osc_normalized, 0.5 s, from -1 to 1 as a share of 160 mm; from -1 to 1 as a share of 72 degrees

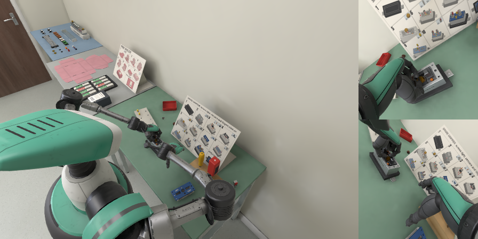R 395 71 134, 0 0 -100, 88 48 0, 96, tips 15 -12 123, 21 106 124, 4 106 125, -13 107 122, -28 104 102. L 426 285 66, 0 -9 -100, -100 -2 0, 3, tips 18 -33 107, 18 -58 108, 6 -45 62, -10 -42 56, -22 -42 51. Base. Camera 26 -442 1036, 45 55 -70, 77 -64 -1

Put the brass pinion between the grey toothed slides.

[0.000, 0.000, 0.000, 0.000, 0.000, 0.000, -1.00, 0.000, 0.000, 0.000, 0.000, 0.000, 0.000, 0.000, 0.000, 0.000, 0.000, 0.000, 0.000, 0.000, 0.000, 0.000, 0.000, 0.000, 0.000, 0.000, 0.000, 0.000, 0.87, -0.002, 0.049, 0.016, -0.008, -0.050, 0.020, 0.000, 0.000, 0.000, 0.004, 0.001, -0.004, 0.000, 0.000, 0.000, 0.000, 0.000, 0.000]
